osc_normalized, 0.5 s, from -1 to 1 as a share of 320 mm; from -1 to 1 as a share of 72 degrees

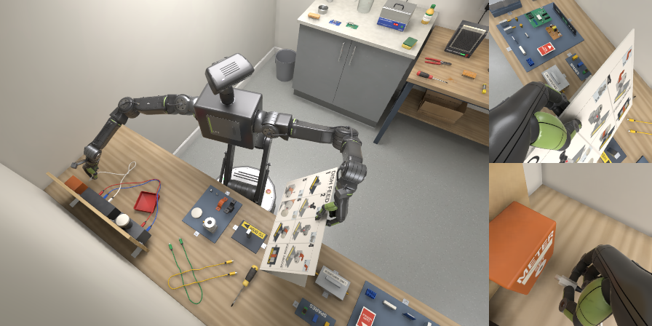R 433 -700 59, 38 18 -91, -17 -95 -26, 0, tips 20 37 105, 19 57 107, 7 45 63, -10 44 55, -22 42 50. L 415 502 404, 22 -66 -72, -49 -71 50, 0, tips 22 -46 121, 23 -59 124, 6 -52 122, -10 -43 56, -22 -42 51. Base. Camera 823 411 1364, -48 -22 -85, -33 94 -5

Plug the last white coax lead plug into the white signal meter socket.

[-0.028, 0.008, 0.001, 0.000, 0.000, 0.000, 1.00, -0.008, -0.043, 0.044, -0.013, 0.035, 0.045, 0.000, 0.000, -0.004, -0.003, 0.000, -0.003, -0.003, 0.001, -0.003, -0.003, 0.000, 0.001, 0.000, 0.000, 0.000, 1.00, 0.000, 0.000, 0.000, 0.000, 0.000, 0.000, 0.000, 0.000, 0.000, 0.000, 0.000, 0.000, 0.000, 0.000, 0.000, -0.001, 0.000, -0.001]
